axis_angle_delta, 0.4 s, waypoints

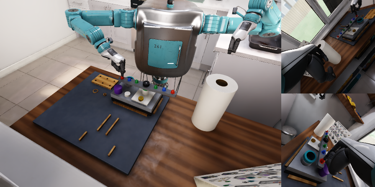R 414 -206 153, 13 21 -97, 50 83 25, 0, tips 21 44 80, 17 47 124, 6 44 74. L 329 298 280, 0 0 -100, -87 50 0, 12, tips 17 -27 106, 18 -66 108, 7 -43 74. Base. Camera 1066 -28 650, -72 -9 -68, -14 99 2

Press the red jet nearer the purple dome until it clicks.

right position: 0.3 0.1 1.5; rotation: -0.71 0.67 0.20 0.2; thumb: 0.0 0.0 0.0; index: -0.1 0.2 0.1; middle: 0.0 0.0 0.1
left position: 0.1 0.0 0.0; gripper: 1.3; thumb: 0.0 0.0 0.0; index: 0.1 0.0 0.0; middle: 0.0 0.0 -0.1
base: 0.0 0.0 0.0
